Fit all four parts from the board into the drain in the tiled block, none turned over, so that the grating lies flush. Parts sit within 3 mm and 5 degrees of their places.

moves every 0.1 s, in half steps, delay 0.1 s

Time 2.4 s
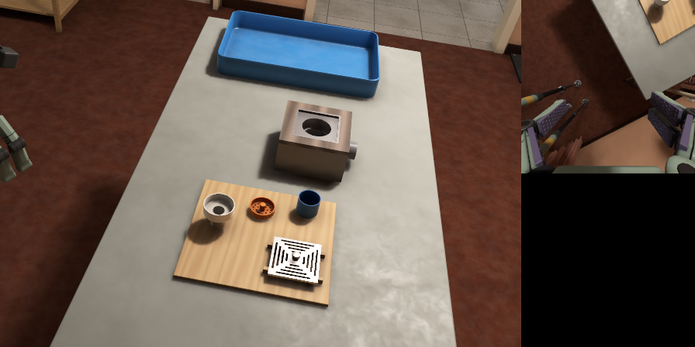C542 R413641407507599513578503437120e359623337

hold
B502502501
B507507504
B515514508
B523521513
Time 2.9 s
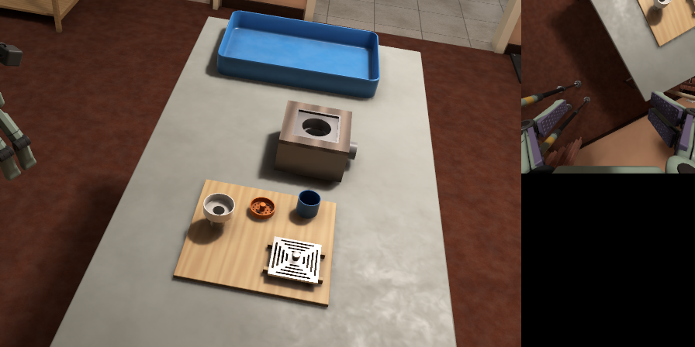C542 R415641409507599513578502438120e361623338

B529528517
B534533520
B539537522
B541539523
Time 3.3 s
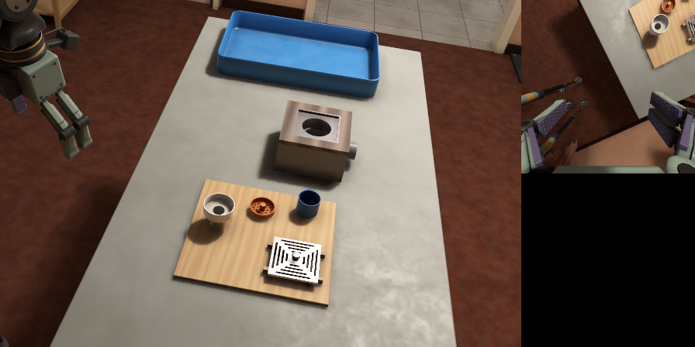C542 R433641424506599513582502442120e380623349

B542541524
B542541525
B541540524
B539538523
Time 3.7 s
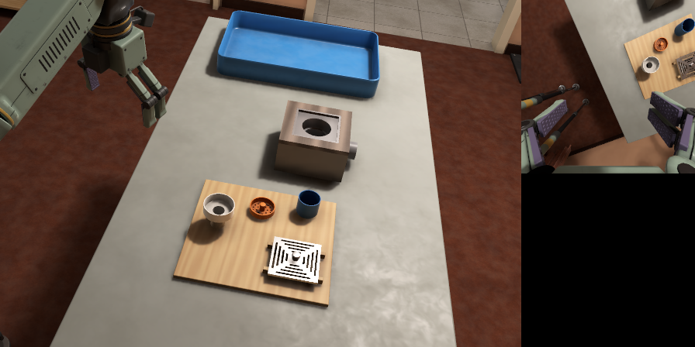C542 R457641446505599513586503448120e409623367

B537535521
B532530518
B526525515
B519519511
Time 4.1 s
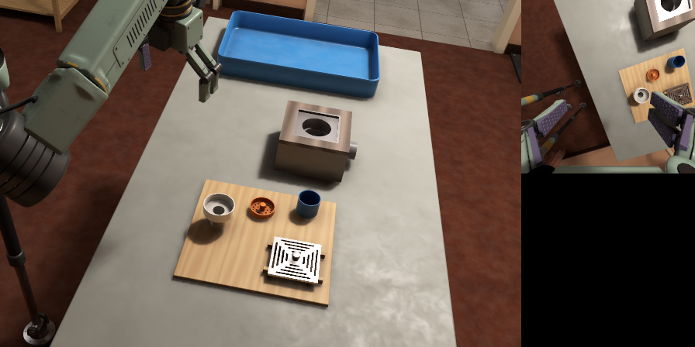C542 R475641465504599514589503454120e433623384

B512511507
hold
hold
hold
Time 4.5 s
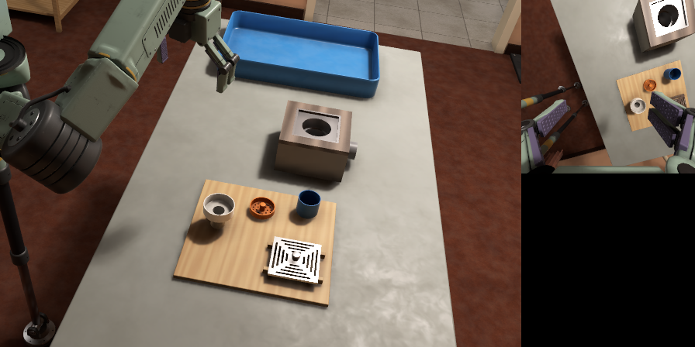C542 R480641470504599514589503455120e442623391

hold
hold
hold
hold
R516508496500508496460
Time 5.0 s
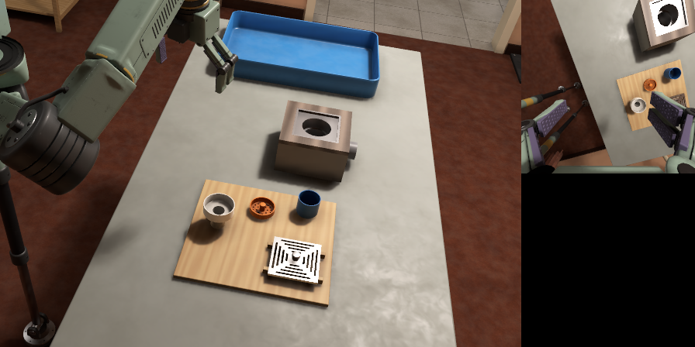C542 R480641470504599514589503455120e442623391

R533518492503516490460
R547528488505524487460
R555532486506530482460
R558532485506532482460
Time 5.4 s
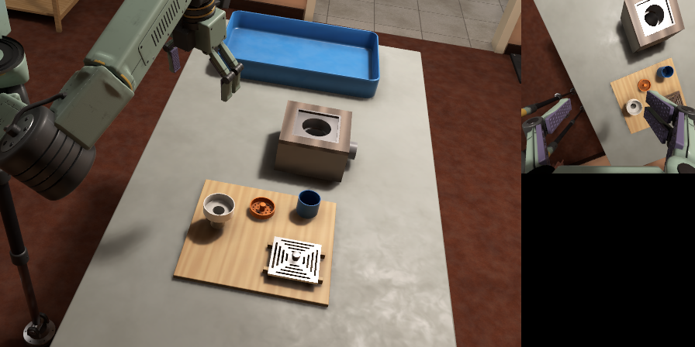C542 R486644469511598515584499446107e440624389

R557530487506530482464
R558532485505532480500
R559532484505532480500
R559532484507532481500
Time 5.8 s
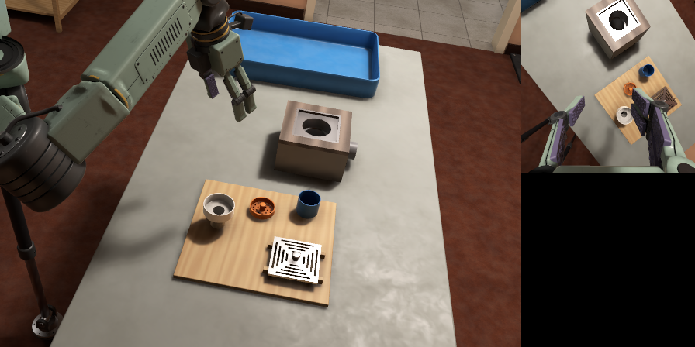C542 R499651466527595514569491428071e437627386

R558532485507530481500
R556532484504530481500
R556532484504532481500
R558530485507532481500
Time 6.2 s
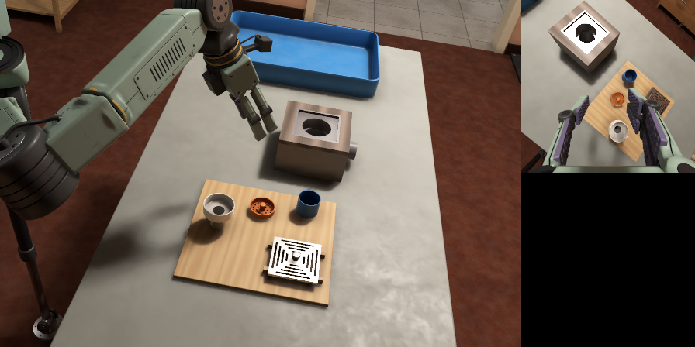C542 R511658462542590510549486414062e436628385

R558530485507530481500
R549528488505526484500
R536522491503520488500
R522510494502512492500
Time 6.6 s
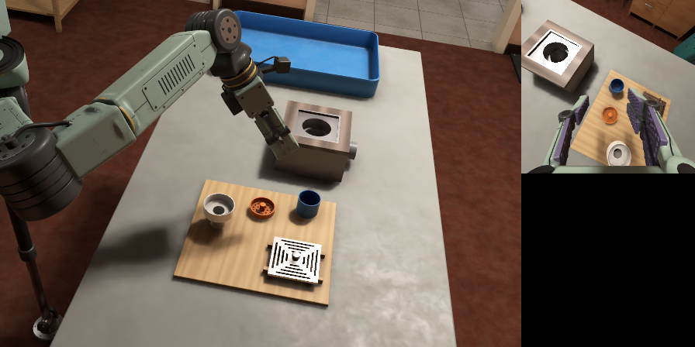C542 R524666459555583502525485404062e438629385

hold
R500500500
hold
hold
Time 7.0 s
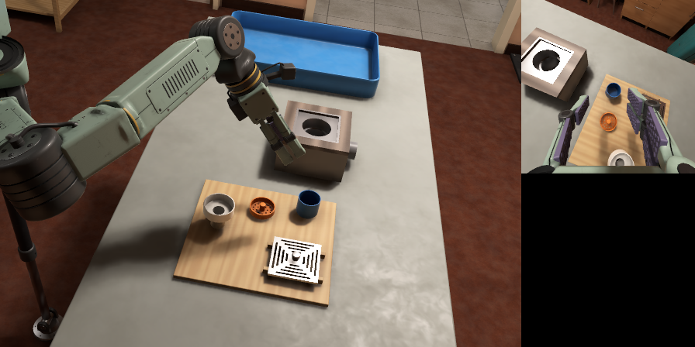C542 R526666458557582500521485403062e438630385

hold
R509512496499500509500
R519524495500502519500
R527534493500502528500
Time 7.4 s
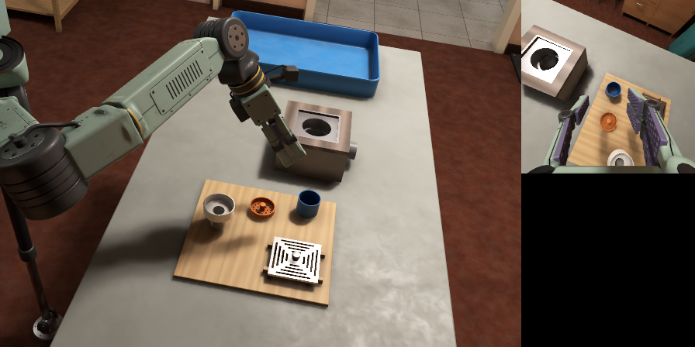C542 R527669458552586500522487403062e441630387

R532540489500502535500
R533544487501502538500
R532542489500502535500
R532542489499502537500
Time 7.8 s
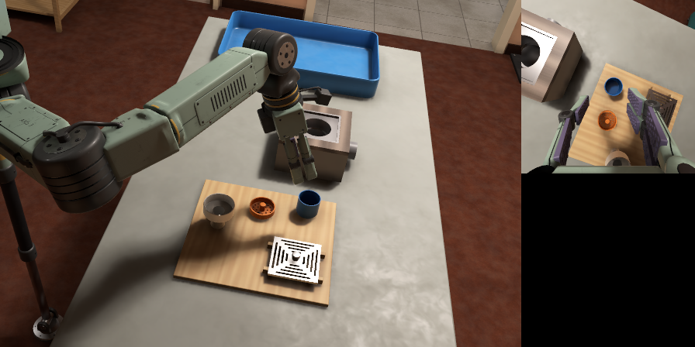C542 R534677455530595500523493403062e449632392

R532542489499502537500
R529548490499502532500
R526548492500502528500
R515546495
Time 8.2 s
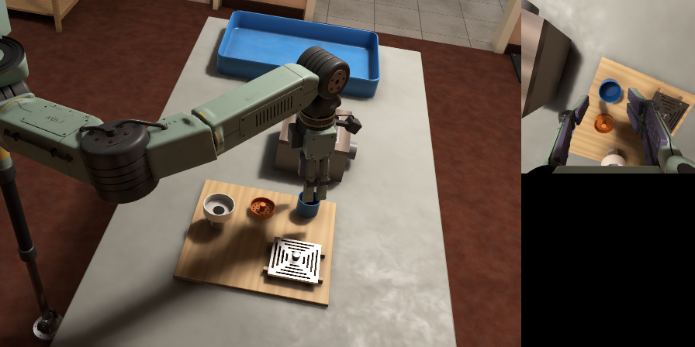C542 R541688453502600500523500403062e464638405

R505536499500500504500
R500520500
R500508500
hold
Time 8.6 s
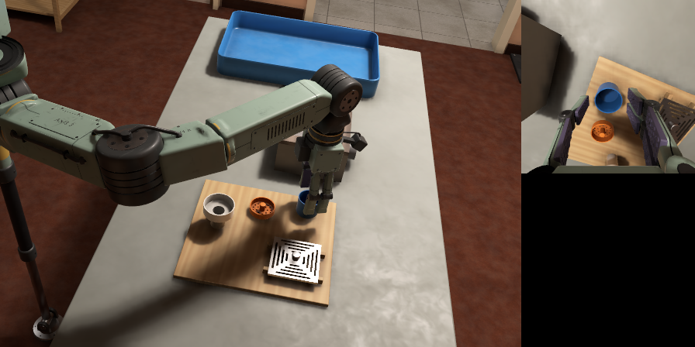C542 R541693453500600500523500403062e465641405

hold
R500498500498500499475
hold
R500500500500500500500
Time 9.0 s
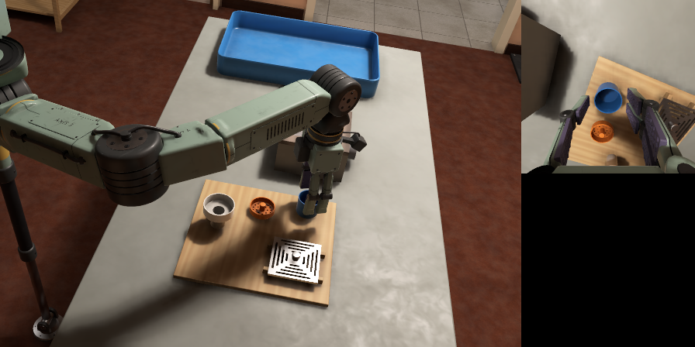C542 R541693453500600500523500403058e465641405

R500500500
hold
hold
hold
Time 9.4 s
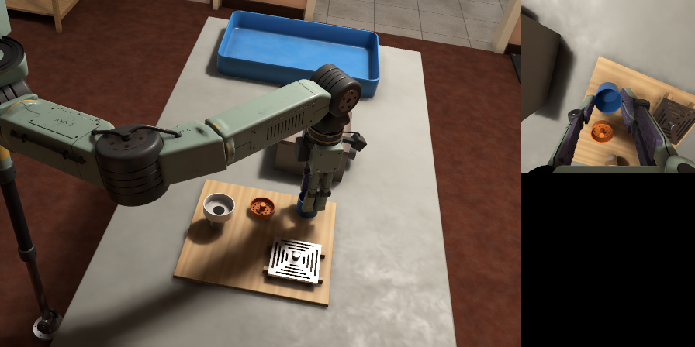C542 R541693453500600500523500403044e465640405

hold
R500500500500500500490
hold
hold
hold
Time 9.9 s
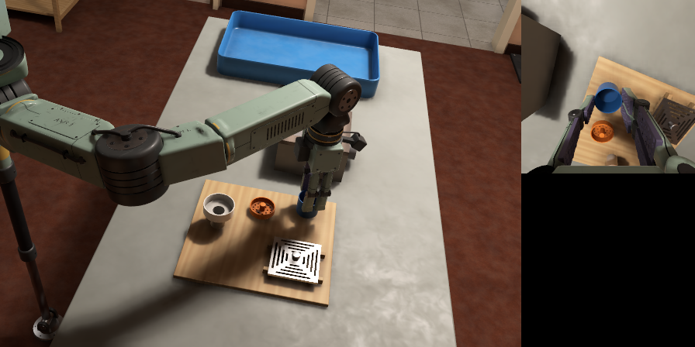C542 R541693453500600500523500403043e465640405

hold
R500472500
R500442500
R501414503
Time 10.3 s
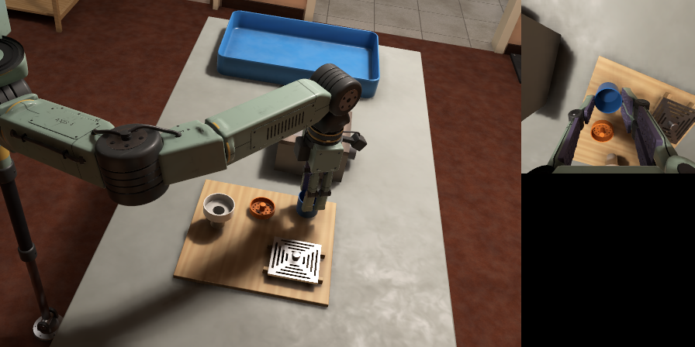C542 R541689453500600500523500403043e465638406

R501406510500498500500
R505412535500494500500
R507430562500488500500
R509462587500484500500
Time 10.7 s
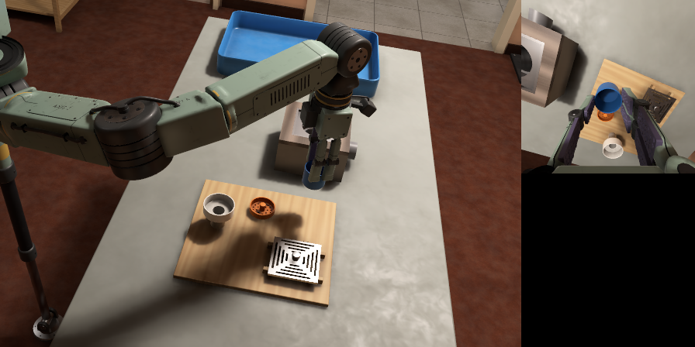C542 R542670458500600500526500403043e467629414

R511486602500482500500
R513502608498480499500
R513502608500480500500
R513502608501480498500
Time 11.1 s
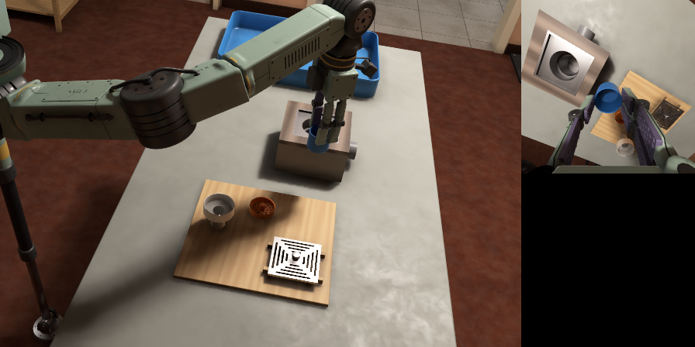C542 R544667476500600500537500407043e473628426

R511504602501482498500
R507512581501486498500
R507518555500490500500
R505514526
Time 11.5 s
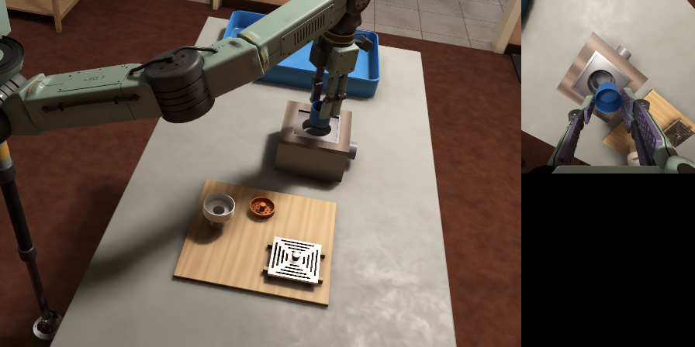C542 R547668498500600500549500413043e478630443

R502506508501498498500
hold
hold
hold
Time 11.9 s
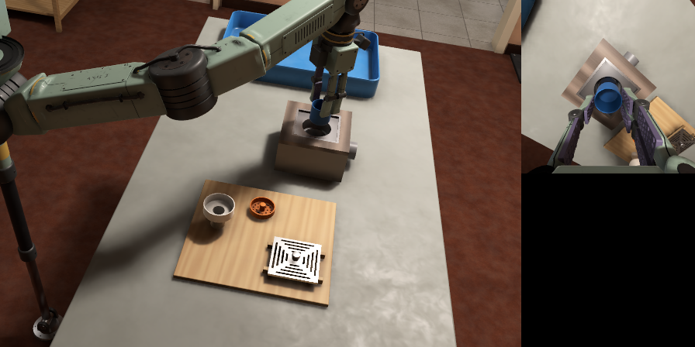C542 R547670501501600500551500414043e479631446

hold
R497518498
R497538498
R499548497
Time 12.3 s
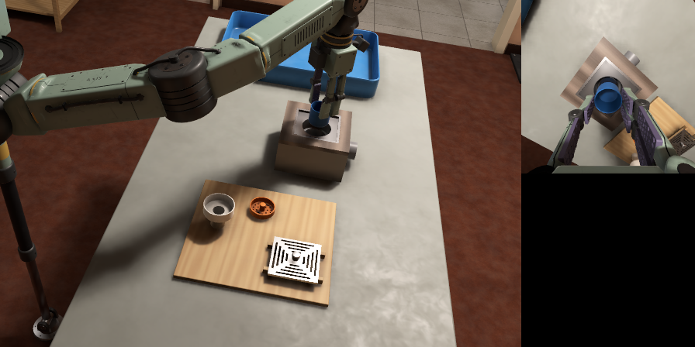C542 R547674501501600500551500414043e479632444

R500548500
R497540501
R498530499
R500514500
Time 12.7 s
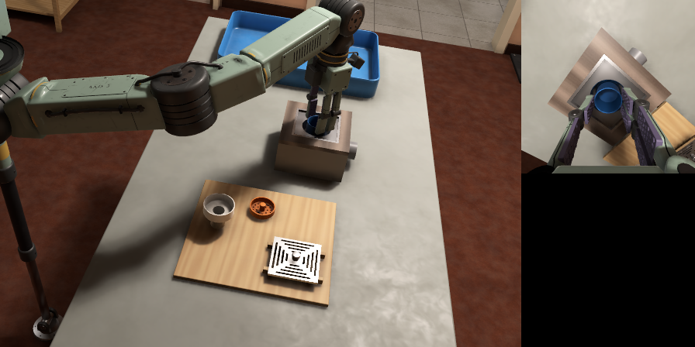C542 R547682501500600500551500414043e479636442

R500504500
hold
R500500500
R500500500500500500510
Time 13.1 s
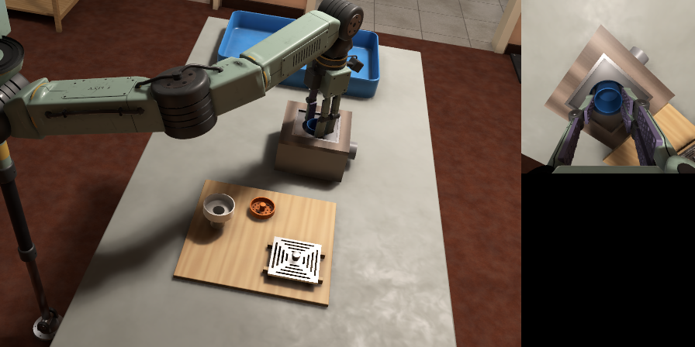C542 R547683500500600500551500414043e480636441

R500500500500500500506
hold
hold
hold
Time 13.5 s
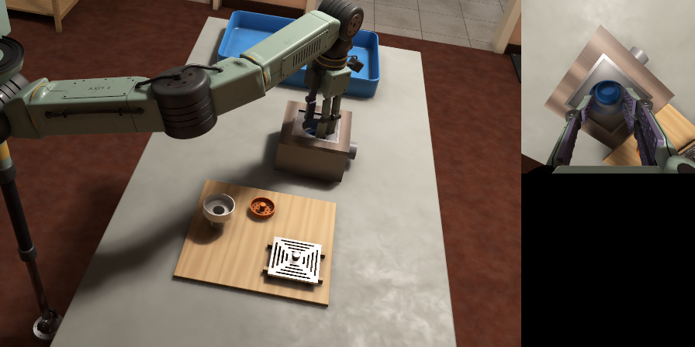C542 R547683500500600500551500414049e480636441

hold
R498474499500500500460
R491450492500502500460
R465454470500506493461e480478444
R438478444499512486500
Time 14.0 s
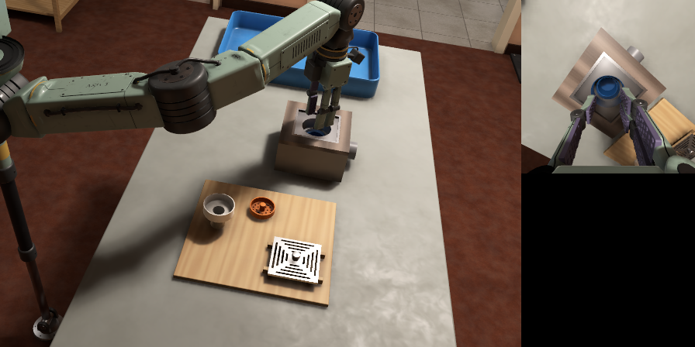C542 R545677499501600500550500414035e479634441

R424492429501516482500
R421498430503516483500
R418502427502516485500
R418502427500514484500
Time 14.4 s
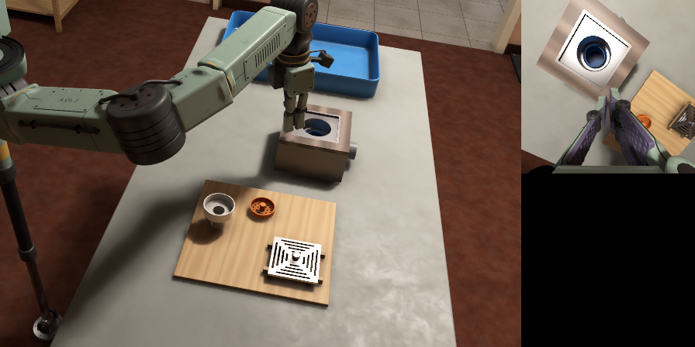C542 R527675483516599500539493408004e465629411

R418500427500516484500
R418500427500516484500
R419502428502516485500e412502417
R418502427502516485500e406508423
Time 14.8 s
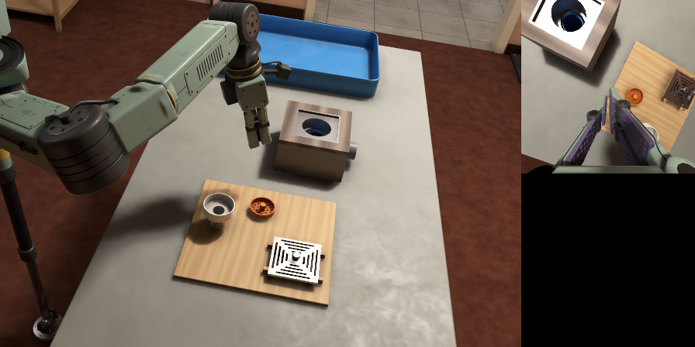C542 R511675470528596498528489405004e451627396

R418502427502516485500e399510431
R419502428500516484500e391514433
R419502428500516484500e386518441
R419502428500516484500e382528448
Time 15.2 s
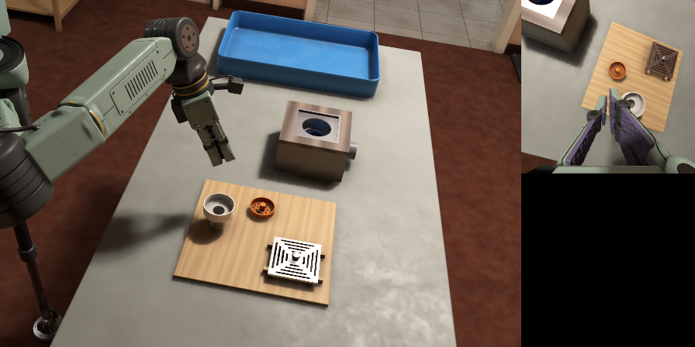C542 R491675453542591495514488402004e423630377

R430500437501512487500
R445500451501510491500
R471500474500506496500
hold
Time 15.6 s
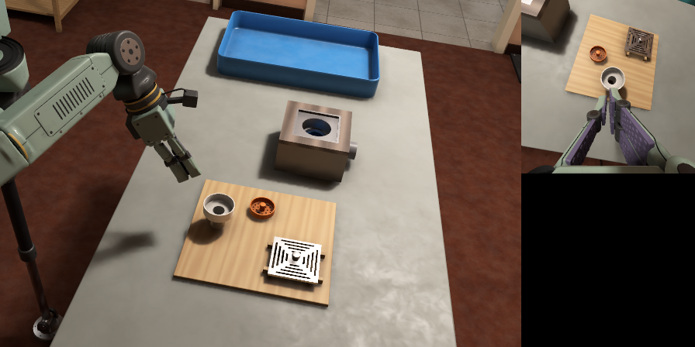C542 R480675443549587492506487401004e404636371

hold
hold
hold
hold
R508506498500500507500
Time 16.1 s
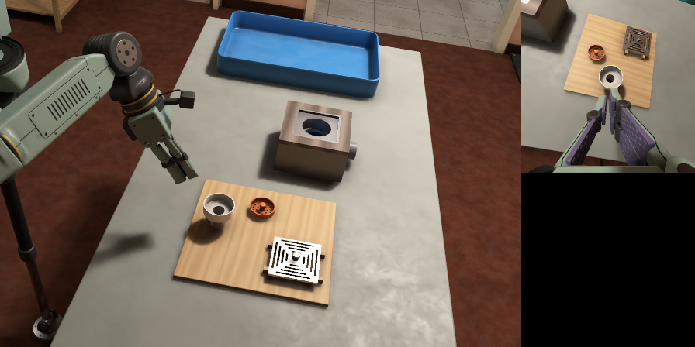C542 R480675443548587492506487401004e404636371

R520510498501500517500
R532514498505500526500
R537514496507500532500
R540514496506500534500
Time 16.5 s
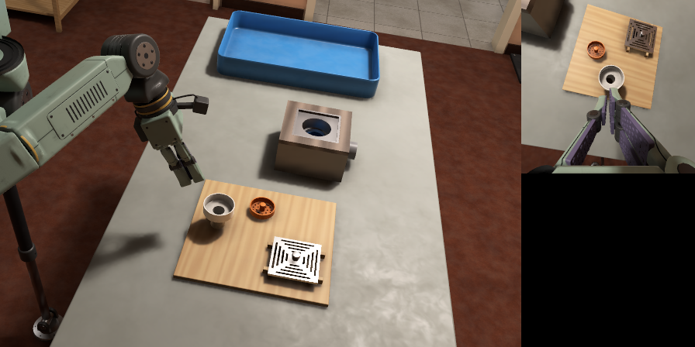C542 R485678442535593494507491401004e413635373

R541516497505500535500
R541518497506500534500
R537520496505500531500
R528530496505500524500
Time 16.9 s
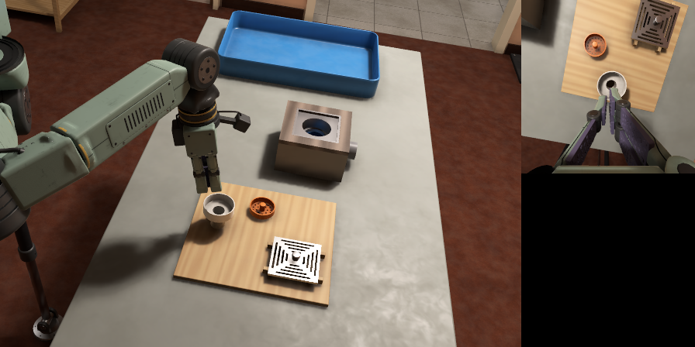C542 R492681441513599498509497400004e424634377

R517538499502500515500
R508540498
R503534499
R500520500
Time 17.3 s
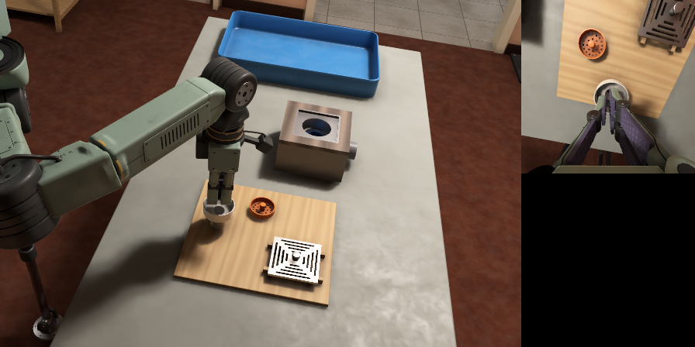C542 R497688441500600500509500400004e432637379

hold
hold
hold
R500500500500500500524
